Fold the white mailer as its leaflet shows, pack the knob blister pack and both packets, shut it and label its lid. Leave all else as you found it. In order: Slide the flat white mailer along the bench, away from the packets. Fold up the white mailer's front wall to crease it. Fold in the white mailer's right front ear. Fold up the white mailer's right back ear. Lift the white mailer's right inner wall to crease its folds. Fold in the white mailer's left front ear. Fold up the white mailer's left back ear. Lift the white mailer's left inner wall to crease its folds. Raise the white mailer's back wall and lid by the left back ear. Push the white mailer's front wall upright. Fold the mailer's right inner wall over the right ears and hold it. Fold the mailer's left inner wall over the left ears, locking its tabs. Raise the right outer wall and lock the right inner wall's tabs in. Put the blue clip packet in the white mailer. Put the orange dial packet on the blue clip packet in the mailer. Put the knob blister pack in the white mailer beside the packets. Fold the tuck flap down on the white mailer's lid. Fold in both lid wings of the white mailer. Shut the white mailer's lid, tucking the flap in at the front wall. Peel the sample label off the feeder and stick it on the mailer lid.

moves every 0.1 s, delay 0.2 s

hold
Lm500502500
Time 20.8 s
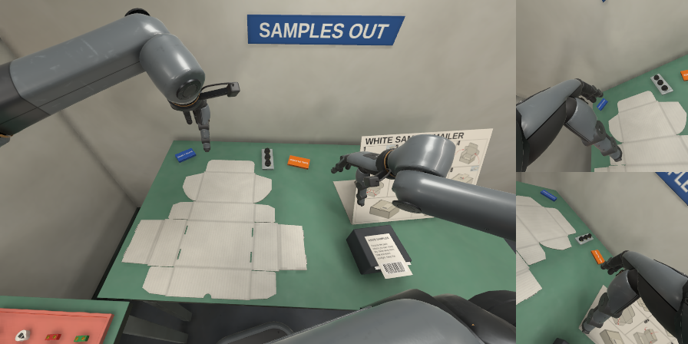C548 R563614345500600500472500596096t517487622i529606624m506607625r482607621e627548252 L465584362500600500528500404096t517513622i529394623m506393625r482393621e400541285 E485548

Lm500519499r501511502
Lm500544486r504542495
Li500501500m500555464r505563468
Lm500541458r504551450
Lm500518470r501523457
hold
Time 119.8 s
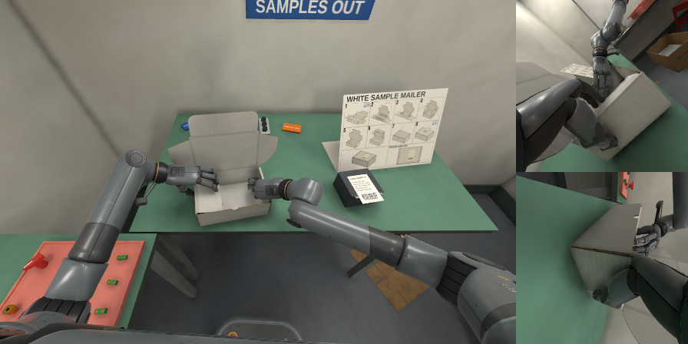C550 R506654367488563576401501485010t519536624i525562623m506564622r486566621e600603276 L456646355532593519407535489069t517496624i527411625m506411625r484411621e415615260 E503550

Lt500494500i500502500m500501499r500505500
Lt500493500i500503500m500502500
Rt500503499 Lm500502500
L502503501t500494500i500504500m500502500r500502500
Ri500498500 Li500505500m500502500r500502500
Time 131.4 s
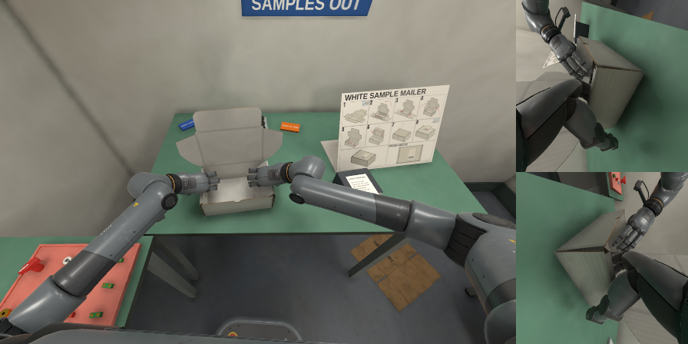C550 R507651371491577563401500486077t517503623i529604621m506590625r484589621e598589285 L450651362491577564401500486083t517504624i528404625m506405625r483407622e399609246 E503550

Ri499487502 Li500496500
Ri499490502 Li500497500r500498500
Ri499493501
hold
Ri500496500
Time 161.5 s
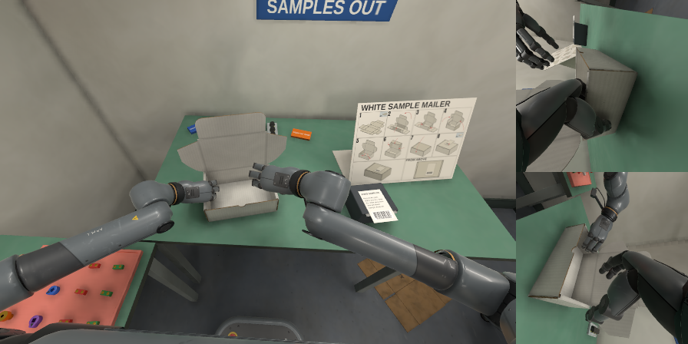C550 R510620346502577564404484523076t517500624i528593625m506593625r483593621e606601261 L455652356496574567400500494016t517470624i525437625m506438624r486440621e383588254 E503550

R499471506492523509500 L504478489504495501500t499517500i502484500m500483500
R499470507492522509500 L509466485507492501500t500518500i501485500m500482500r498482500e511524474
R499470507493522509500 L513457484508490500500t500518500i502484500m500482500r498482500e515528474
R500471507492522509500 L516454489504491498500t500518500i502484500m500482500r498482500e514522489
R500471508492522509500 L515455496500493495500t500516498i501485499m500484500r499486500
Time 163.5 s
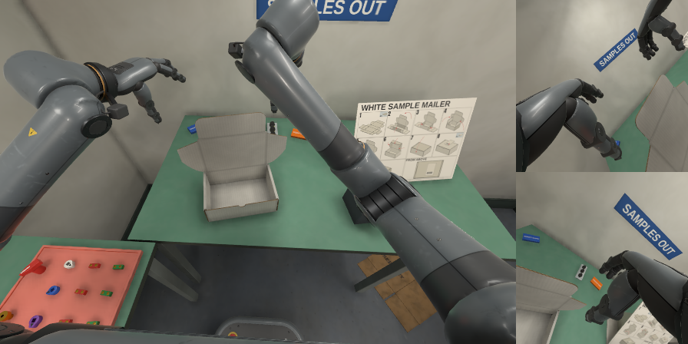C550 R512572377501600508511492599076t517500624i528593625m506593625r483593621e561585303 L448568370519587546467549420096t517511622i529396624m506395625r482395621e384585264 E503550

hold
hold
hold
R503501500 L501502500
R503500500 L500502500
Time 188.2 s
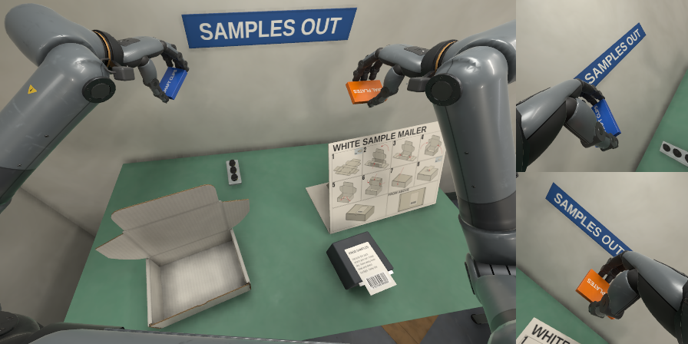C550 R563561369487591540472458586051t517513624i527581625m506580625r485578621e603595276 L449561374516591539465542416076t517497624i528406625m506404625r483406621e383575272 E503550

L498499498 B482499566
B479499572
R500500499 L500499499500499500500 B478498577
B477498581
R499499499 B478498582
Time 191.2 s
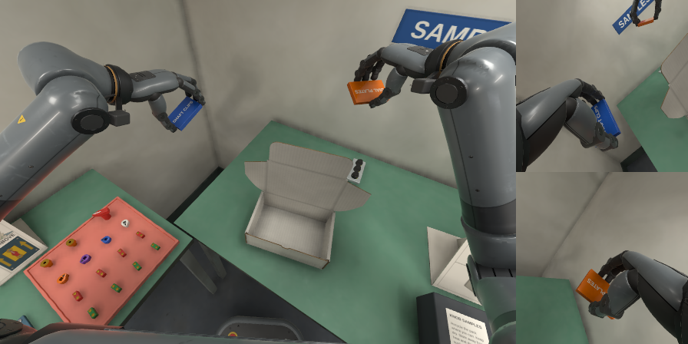C550 R563561366487591540472458586051t517513624i527581625m506580625r485578621e604596272 L460577354517594529434533432076t517497624i528406625m506404625r483406621e381579261 E503550

L528537462497523507500
L531537465497523507500
Rt502513498i500494499m500493498r499499500 L534536468496522506500
L537536472496522506500
L541535474497522507500
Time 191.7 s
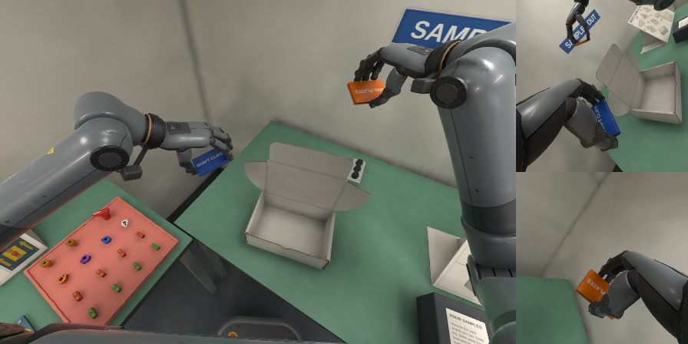C550 R563561366487591540472458586051t517513624i527581625m506580625r485578621e604596272 L475597334514598516408519466076t517497624i528406625m506404625r483406621e382581262 E503550

L544532478497520506500
L546531481497519505500
L549529484498518505500
L552526486498516505500
L554523489498514504500e552516535
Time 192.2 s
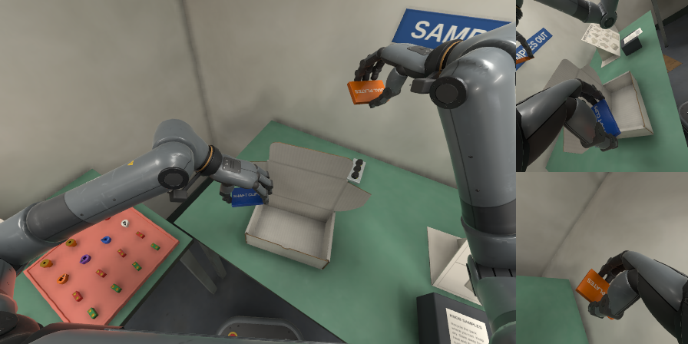C550 R563561366487591540472458586051t518513623i527581624m506579624r485578621e604596272 L498615322507600505400506502076t517497624i528406625m506404625r483406621e397589281 E503550

L555521491498513503500
L556520492498512503500
L553519493499512503500
L533512495
Rt500514499i501494500m500494499r499498500 L510504498500502500500
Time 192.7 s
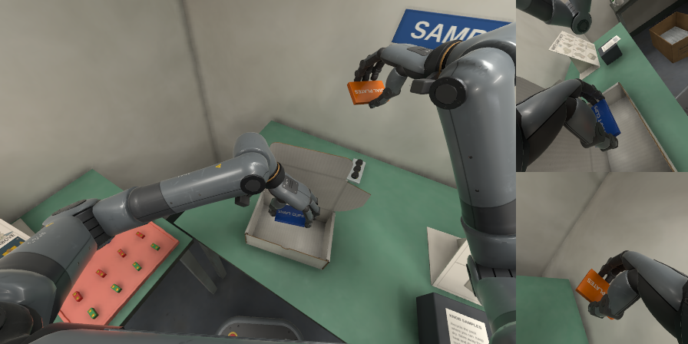C550 R563561366487591540472458586051t518513623i527581624m506579624r485578621e604596271 L527627318499600500404499528076t517497624i528406625m506404625r483406621e426594298 E503550

L498500499
L497499499
hold
hold
L500501499
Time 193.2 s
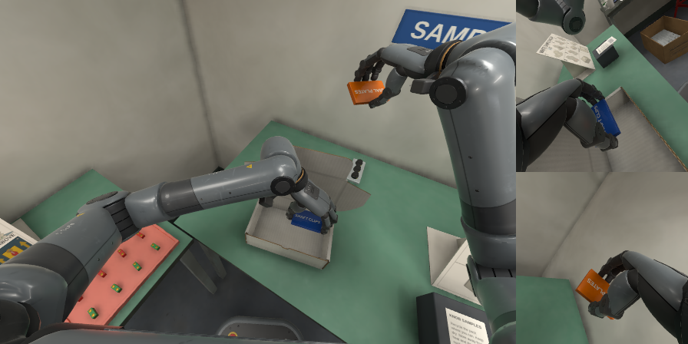C550 R563561366487591540472458586051t517513624i527581625m506579624r485577621e605596272 L533629317498600500405498532076t517497624i528406625m506404625r483406621e429594299 E503550

L498501499
hold
hold
hold
L500501499
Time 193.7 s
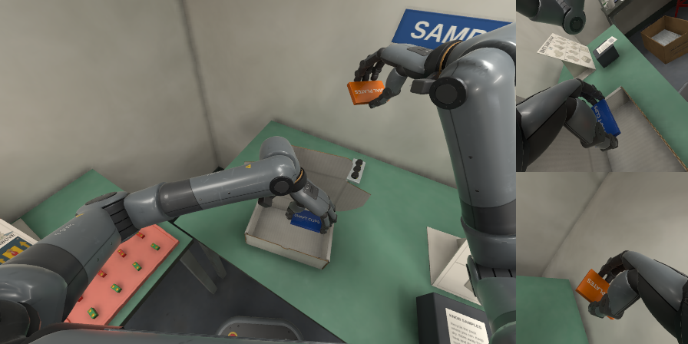C550 R563561366487591540472458586051t517513624i527581625m506579624r485577621e604596271 L532629317498600500405498532076t517497624i528406625m506404625r483406621e428595299 E503550

L499511502
L498530506500499499500
L497542506
Rt500514499i501494500r499498499 L498544503
Ri501494500r499498499 L499539501
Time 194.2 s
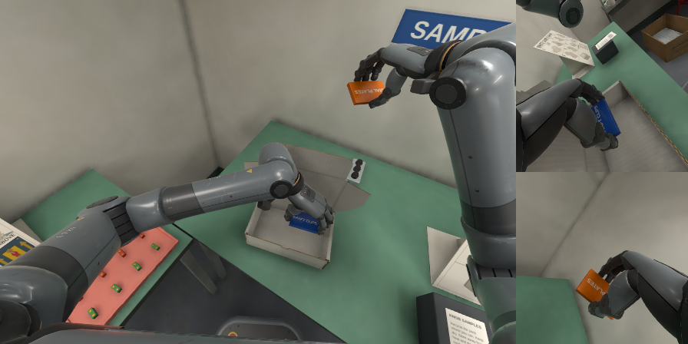C550 R563561366487591540472458586051t517513624i527581625m506579624r485577621e604596271 L532640320499600500405499531076t517497624i528406625m506404625r483406621e428598296 E503550

Ri501494500r499499500 L500533498
Ri501494499r499499500 L499526498
Ri501494499r499499500 L499522498
Ri501494499r499499500 L499515499
Ri501494500r499499500
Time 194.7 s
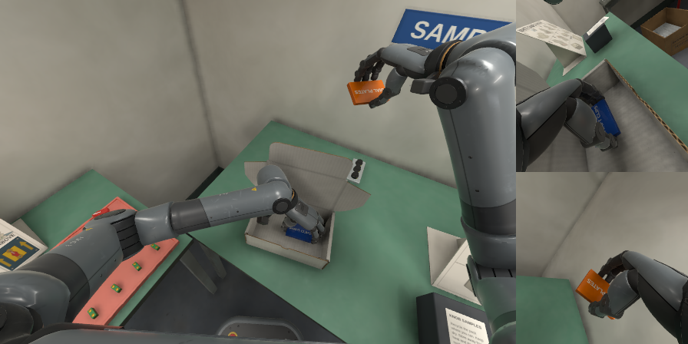C550 R563561366487591540472458586051t517513624i527581624m506579624r485578621e604596272 L532657320499600500405499531076t517497624i528406625m506404625r483406621e429602293 E503550

Ri501494500r499499500
Ri501494500r499499500 L500500499
Ri501494500r499499500
Ri501494499r499499500 Lt500495500i500503500r500502500
Ri501494499r499499500 Lt500501500i500501500r500501500
Ri501494499r499499500 Li500499500m500499500r500499500
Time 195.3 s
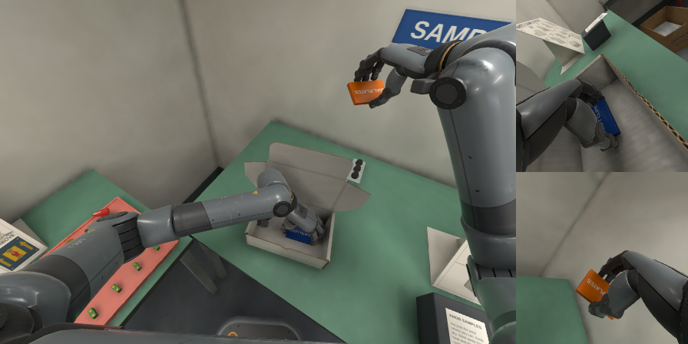C550 R563561366487591540472458586051t517513624i527581625m506579625r485578621e604596271 L532659320499600500405499531076t517498624i528406625m506404625r483406621e430603292 E503550

Ri501494500r499499500 Lt500501500i500498500m500498500r500498500
Ri501494500r499499500 Lt500501500i500497500m500497500r500497500
Ri501494500r499499500 L499501499t500502500i500497500m500496500r500497500
Ri501494500r499499500 Lt500506500i500496500r500495500
Ri501494500r499499500 Lt500506500i500498500m500499500
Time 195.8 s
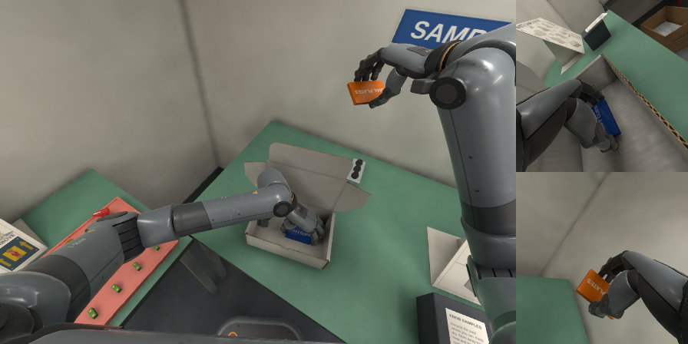C550 R563561366487591540472458586051t517513624i527581625m506579625r485578621e604596271 L532658320499600500405499531082t517500624i528403625m506402625r483404621e430603292 E503550

Ri501494500r499499500
Ri501494499r499499500
Ri501494499r499499500
Ri501494499r499499500
Ri501494500r499499500
Ri501494500r499499500
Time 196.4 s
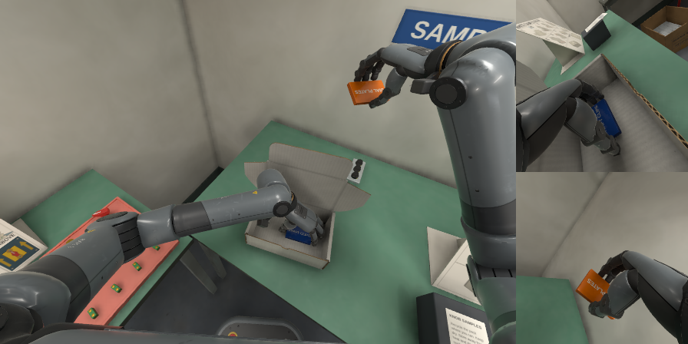C550 R563561366487591540472458586051t517513624i527581624m506579625r485578621e604596271 L532659320499600500405499531090t517507624i528400625m506400625r483400621e430603292 E503550

Ri501494500m500494498r499499500 L499489499
Ri501494500r499499500 L499470499
Ri501494500r499499500 L499456499
Ri501494500r499499500 L500452498
Ri501494500r499499500 L499452498
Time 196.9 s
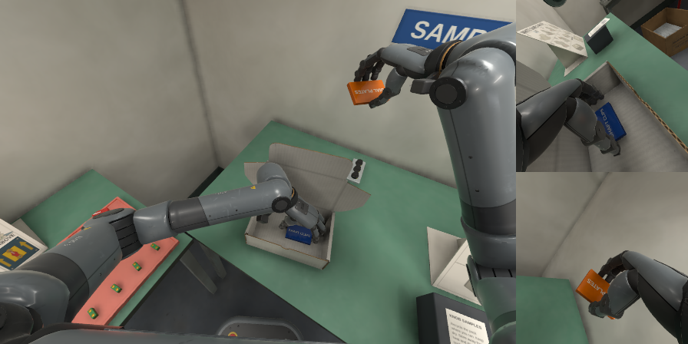C550 R563561366487591540472458586051t517513624i527581625m506579624r485578621e604596271 L532647320499600500405499531090t517507624i528400625m506400625r483400621e428600295 E503550

Ri501494500r499499500 L500452499
Ri501494500r499499500 L500463499
Rt501513498i501494499r499499500 L499483499
Ri501494499r499499500 L499497499
Ri501494500r499499500
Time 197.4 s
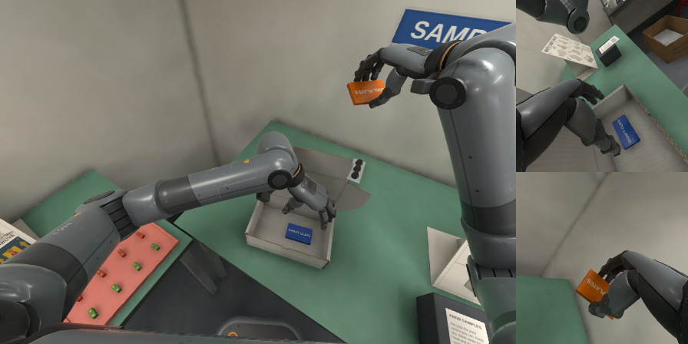C550 R563561366487591540472458586051t517513624i527581625m506579624r485578621e604596271 L532627320499600501405499531090t517507624i528400625m506400625r483400621e428594299 E503550

Ri501494500r499499500
Ri501494500r499499500
Ri501494500r499499500
Ri501494500r499499500 L499501498
Ri501494500r499499500
Ri501494499r499499500 L499501498
Ri501494499r499499500
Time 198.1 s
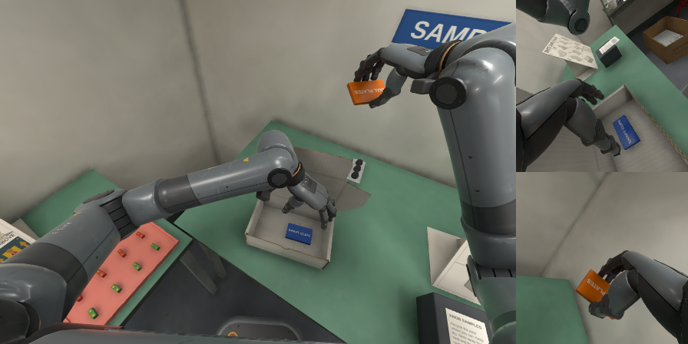C550 R563561366487591540472458586051t517513623i527581625m506579624r485578621e604596271 L532627320499600500405499531090t517507624i528400625m506400625r483400621e428594299 E503550

Ri501494499r499499500
R496500496i501494500m500494499r499499500 L495500499501499500500
R476500488498503500500t502514499i501494500r499499500 L477499496501490498500
R453500478496506500500i501494500r499499500 L457498493501480495500
R441498473495507499500i501494500r499499500 L446497494501476494500
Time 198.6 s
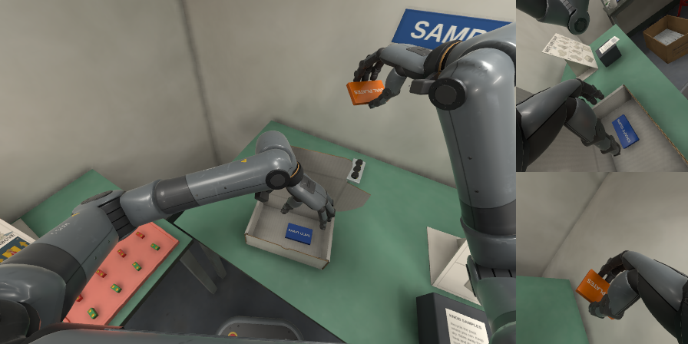C550 R559562364488591539474459587051t517513623i527581625m506580624r485578621e602596272 L527627319500600501403499525090t517507624i528400625m506400625r483400621e422595297 E503550

R439498472494507499500t501513499i501494500r499499500 L444496497501476495500
R441500473494507500500i501494500r499499500 L448497500501476495500
R445501474495507501500i501493499r499499500 L452498503501475495500
R445500474495507500500i501494499r499499500 L453498510501476495500
R443500473494507500500t500513499i501494500r499499500 L454498517501477495500e476493461
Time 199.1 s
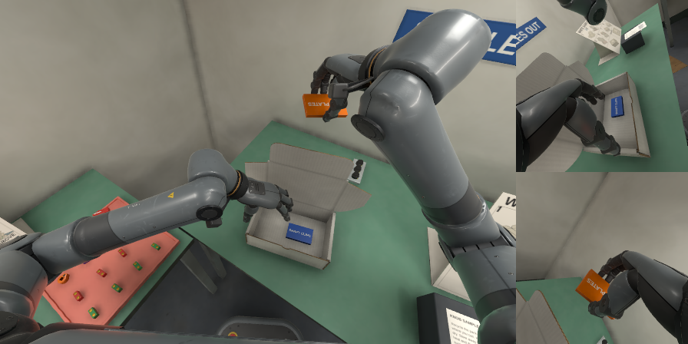C550 R529562350493595532487468594051t518513624i527581625m506580624r485578621e594591287 L501625319509599505403510480090t517507624i528400625m506400625r483400621e394595271 E503550

R444503473494507500500i501494500r499499500e471471533 L455498528501477496500
R450509473493508500500i501494500r499499500e497445529 L458498537501477496500
R466521474491511500500i501494499r499499500e510431522 L461497543501478496500
R482532475489514501500i501494499r499499500e511441512 L466498542501480496500
R495543475487516501500i501494500r499499500e510462504 L479499527501487497500
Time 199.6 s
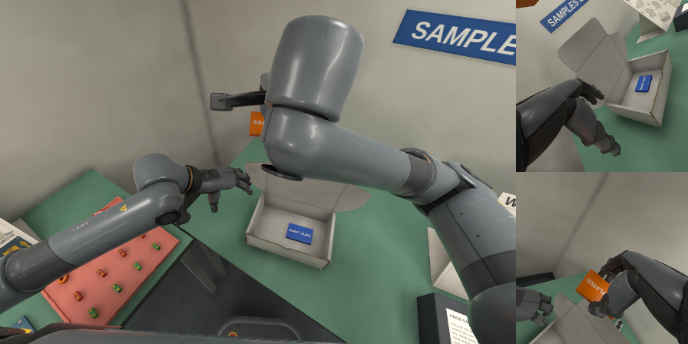C550 R503566335498598521502479598051t517513624i527581625m506579624r485578621e584568304 L478623335515598512421519442090t517507624i528400625m506400625r483400621e386592254 E503550

R504551476487516501500i501494500r499499500e509480499
R514553480490513501500i501494500r499499500e517498492
R521551484492509501500i501494500r499499500e521511487 L501499499
R523544489495505501500i501494500r499499500e523522483 L501500499
R522537493498503500500i501494499r499499500e518547478
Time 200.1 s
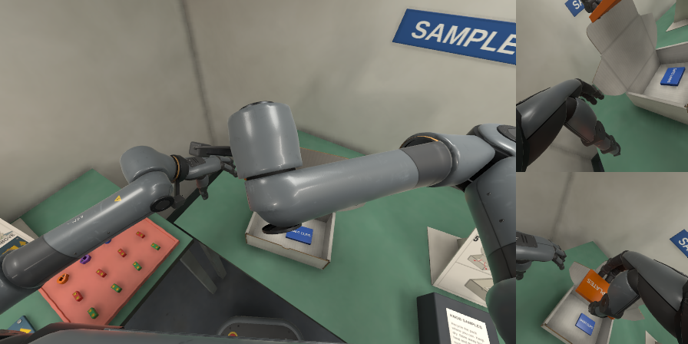C550 R507592324500600503526498596051t517513624i527581625m506579624r485578621e590560303 L472622343516598514428521434090t517507624i528400625m506400625r483400621e386593254 E503550

R521532495499501500500i501494499r499499500e514563469
R525538494499501500500i501494499r499499500e514568456
R531544493499502500500i501494500r499499500e519560445
R535548492i501494500r499499500e526535444
R536550492500501499500i501494500r499499500
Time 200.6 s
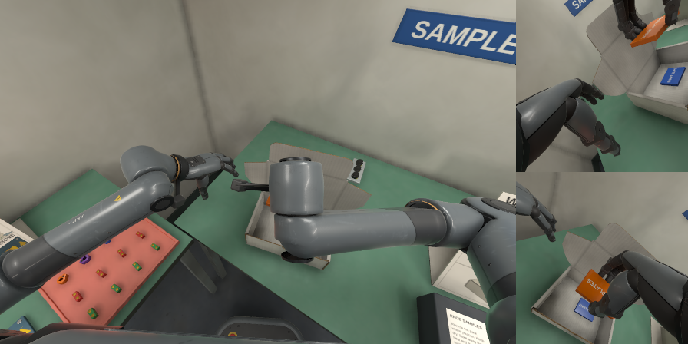C550 R521612321499600499530501595051t517513624i527581625m506579624r485578621e600589283 L472622343516598514428521434090t517507624i528400625m506400625r483400621e386593254 E503550

R525536494500501499500i501494500r499499500
R510515497i501494500r499499500
Ri501494500r499499500
Ri501494499r499499500
Ri501494499r499499500
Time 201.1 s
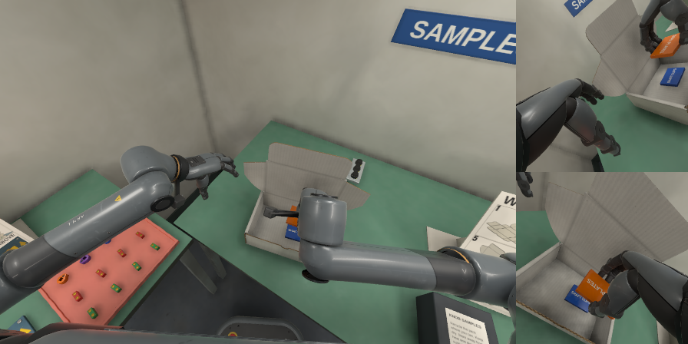C550 R531627320500600499531501595051t517513624i527581625m506579624r485578621e610592268 L472622343516598514428521434090t517507624i528400625m506400625r483400621e386593254 E503550

Ri501494500r499499500
Ri501494500r499499500
R498501499i501494500r499499500 L500500498
Ri501494500r499499500
Ri501494500r499499500
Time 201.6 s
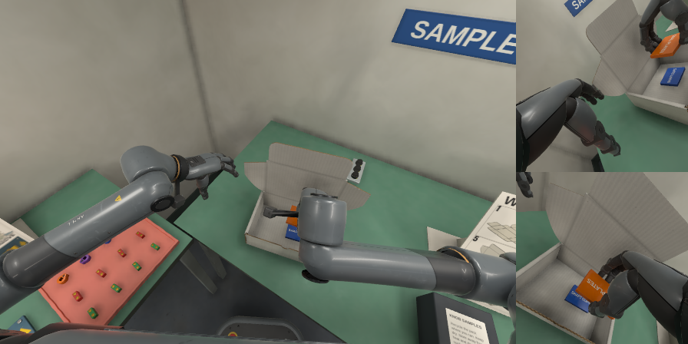C550 R531627320500600499531501595051t517513624i527581625m506579624r485578621e609592269 L472622343516598514428521434090t517507624i528400625m506400625r483400621e386593254 E503550

Ri501494500r499499500
Ri501494499r499499500
R501506499i501494499r499499500
R504523503i501494499r499499500
R506538505i501494500r499499500
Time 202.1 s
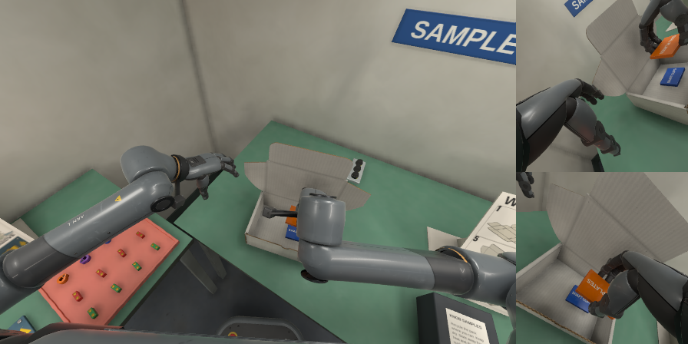C550 R531627320500600499531501595051t517513624i527581625m506579624r485578621e609592268 L472622343516598514428521434090t517507624i528400625m506400625r483400621e386593254 E503550

R504543503i501494500r499499500
R501540500i501494500r499499500e497507495
R500535498i501494500r499499500e497506498
R499528498i501494500r499499500e497505499
R499523499i501494500r498499500
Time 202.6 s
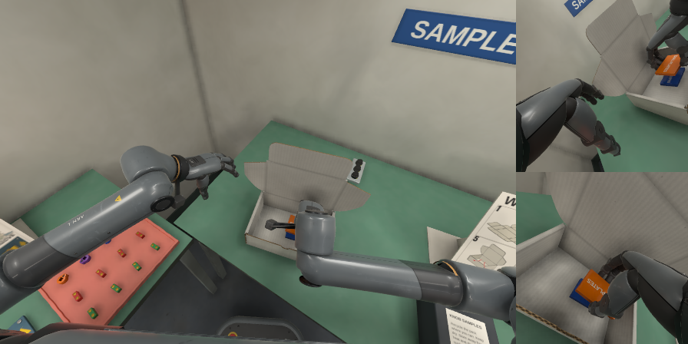C550 R532646322500600498531502595051t517513624i527581625m506579624r485578621e609595264 L472622343516598514428521434090t517507624i528400625m506400625r483400621e386593254 E503550

R500517499i501494499r498499500
R500510498i501494499r498499500
Ri501494500r498499500
Ri501494500r498499500
Ri501494500r498499500
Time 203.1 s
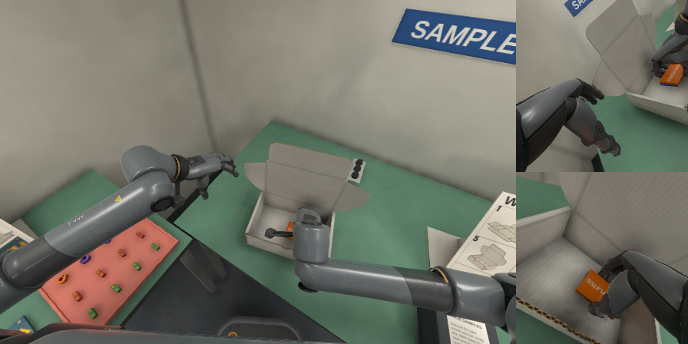C550 R532655322500600499532501595051t517513624i527581625m506579624r485578621e608597263 L472622343516598514428521434090t517507624i528400625m506400625r483400621e386593254 E503550

Rt500512499i501495500m500495499r499499500
Rt500505500i501498500m500498500r499499500
Rt500499500i500501500m500501500r500501500
Rt500499500
Rt500499500i500502500m500502500r500502500
Rt500498500i500502500m500502500r500503500
Rt500497500i500504500m500504500r500504500
Rt500496500m500504500r499506500
Rt500498500i500502500
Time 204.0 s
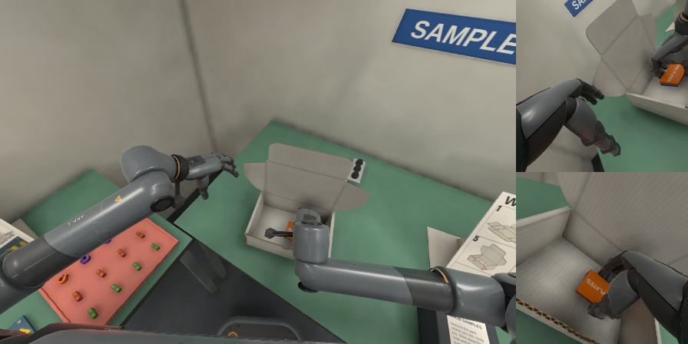C550 R532655322500600499532501595058t517509624i527584625m506583624r484581621e609597263 L473622343516598514428521434090t517507624i528400625m506400625r483400621e386593254 E503550

hold
Rm500501500
hold
R500500499
R500486499
R500466499
R499454499e503488512
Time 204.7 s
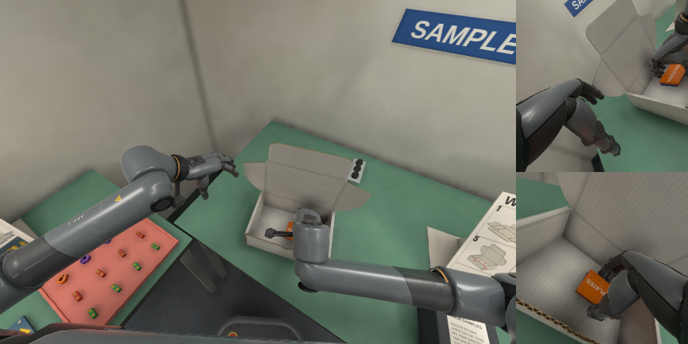C550 R532654321500600498532502595062t517507624i527586625m506586624r484586621e609596263 L472622343516598514428521434090t517507624i528400625m506400625r483400621e386593254 E503550

R500452499e502487514
R500453500e501489514
R499454500e497496512
R499467499e494502507
R499487498e495504503
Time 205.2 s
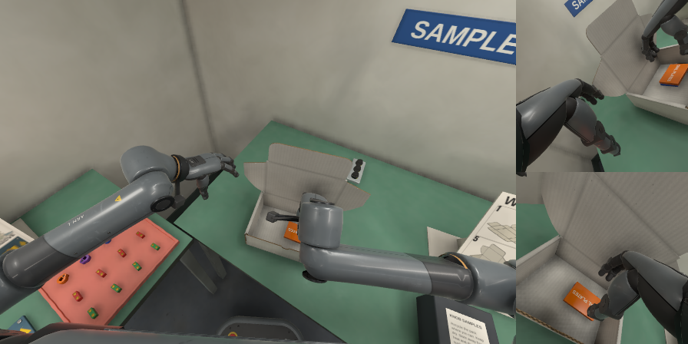C550 R532629322499600499531501595063t517507624i527586625m506586624r484586621e610591268 L472622343516598514428521434090t517507624i528400625m506400625r483400621e386593254 E503550

hold
R500501499
Rt500498500i500502500m500502500r500503500
R494503498499493501500t500496500i500504500m500504500r500504500e500502499
R486506497498482501500e501502496
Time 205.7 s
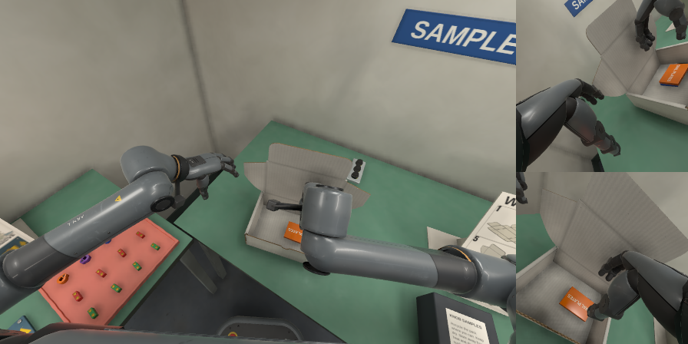C550 R532623322500600499531501595063t517507624i527586625m506586624r484586621e609592268 L472622343516598514428521434090t517507624i528400625m506400625r483400621e386593254 E503550

R482508497497476502500e503498497
R481508497497474502500
R482508496497474502500
R483507495497474502500
R488506495498474503500
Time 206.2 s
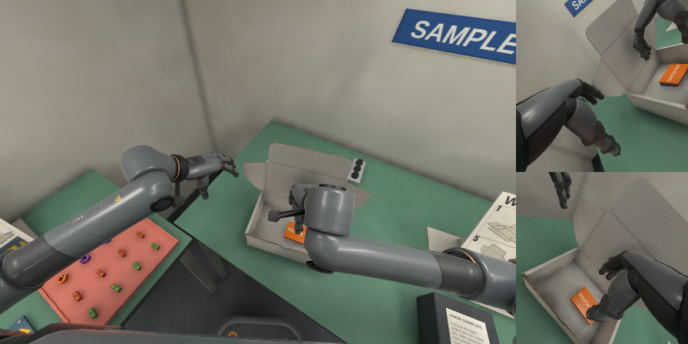C550 R524626320499600493495507600070t516503624i527590625m506590624r484590621e611591266 L472622343516598514428521434090t517507624i528400625m506400625r483400621e386593254 E503550

R493503494499474503500
R499501492500474503500e504507480
R505498492501475503500e488542457
R511497491502477503500e464568442
R517496491503479503500e441572441
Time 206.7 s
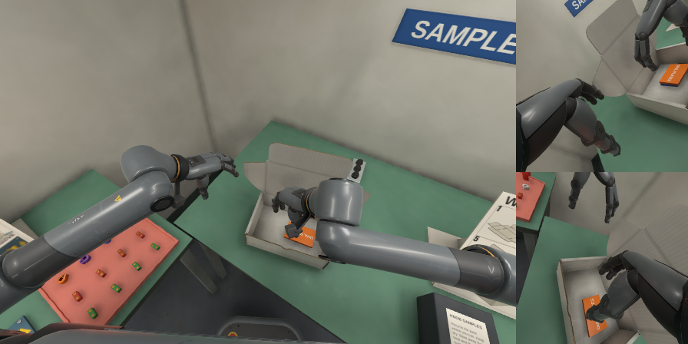C550 R520628317499600490448508585070t516503624i527590625m506590624r484590621e613595256 L472622343516598514428521434090t517507624i528400625m506400625r483400621e386593254 E503550

R520495491503480502500e427561451
R522494491503481502500e416546467
R525493490503481502500e418532483
R528492489503480502500e433518500
R533490488504478503500e458509513
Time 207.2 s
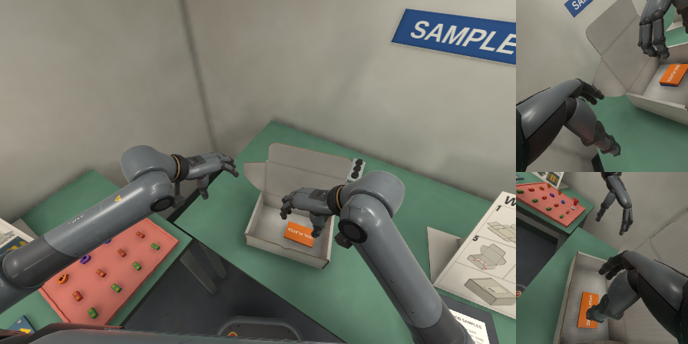C550 R531624314495600494420500560070t517503624i527590625m506590624r484590621e576623230 L472622343516598514428521434090t517507624i528400625m506400625r483400621e386593254 E503550

R539488488505479503500e496502517
R544485490505482503500e531495514
R548482492505487502500e553487509
R553480493504492501500e563480502
R554480495504496501500e564473495
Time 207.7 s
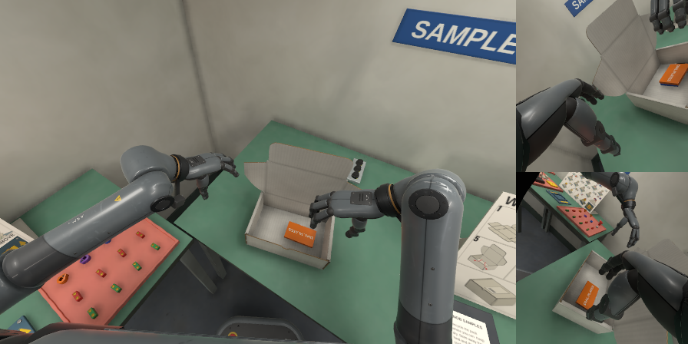C550 R551618309490600501405490529070t517503624i527590625m506590624r484590621e577623231 L473622343516598514428521434090t517507624i528400625m506400625r483400621e386593254 E503550

R554480499505499501500e560466490
R552483504505502500500e553462490
R546489512505503499500e545463494
R539496522506504498500e537465501
R531504532507505497500e524477513
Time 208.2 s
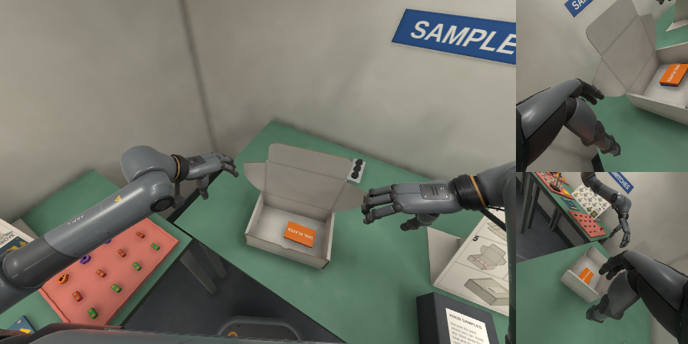C550 R580608310489599509404487524070t517503624i527590625m506590624r484590621e606606224 L472622343516598514428521434090t517507624i528400625m506400625r483400621e386593254 E503550

R523512540507506496500
R516518548508506496500
R512521554508506495500
R509523556508506495500
R508524556508506495500
